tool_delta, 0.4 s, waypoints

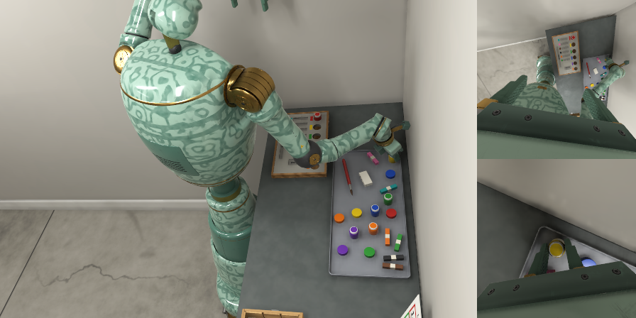R 281 1355 1170, 28 95 16, 45 1 -89, 31. L -138 752 1385, 0 100 0, 84 0 -54, 110. Base. Camera 1390, -17 72 68, 97 23 0

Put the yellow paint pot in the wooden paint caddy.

R503500492500500500490 L500500500
